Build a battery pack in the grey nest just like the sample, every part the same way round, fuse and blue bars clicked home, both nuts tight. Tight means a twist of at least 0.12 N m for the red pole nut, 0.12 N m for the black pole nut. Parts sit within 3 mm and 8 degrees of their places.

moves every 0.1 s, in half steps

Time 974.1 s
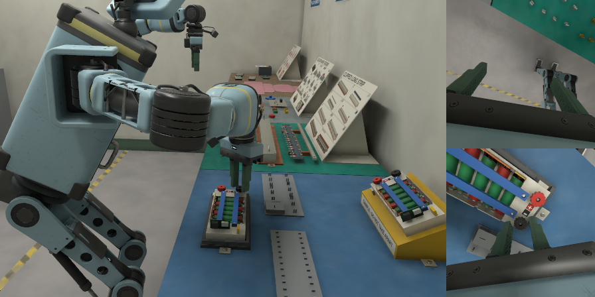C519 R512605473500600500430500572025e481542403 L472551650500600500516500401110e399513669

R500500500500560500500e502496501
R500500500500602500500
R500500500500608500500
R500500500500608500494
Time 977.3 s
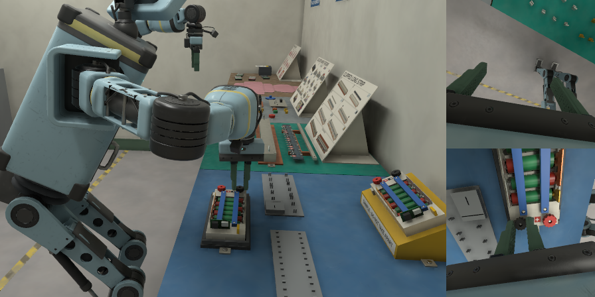C519 R512606472500600500400500498020e480545403 L472551650500600500516500401110e399513669

R500498500500410500500
R500498500500392500500e500494500
R500500500500392500500
R500500500500392500500
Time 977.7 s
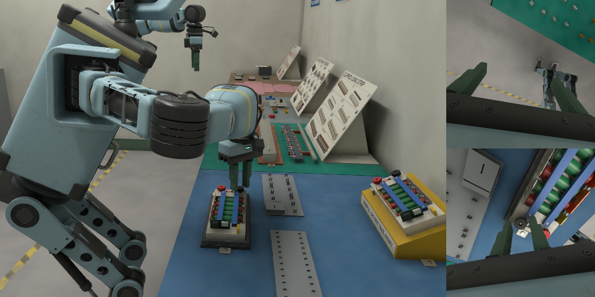C519 R512605473500600500426500433030e480544403 L472551650500600500516500401110e399513669

R500502500500392500500e500496500
R500500500500392500500
R500500500498394499500
R500500500498394499500
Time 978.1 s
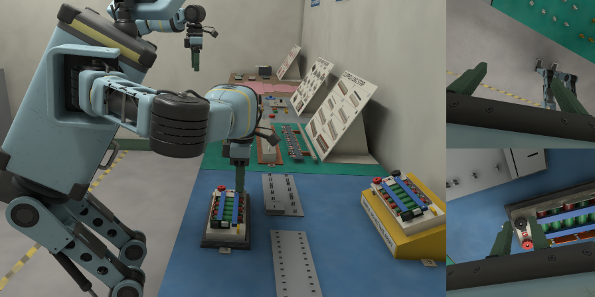C519 R512605472500600500496500400030e480544403 L471551650500600500516500401110e399513669

R500500500499392502500e502494501
R498500499499392502500
R500500500500392500500
R500500500500392500500
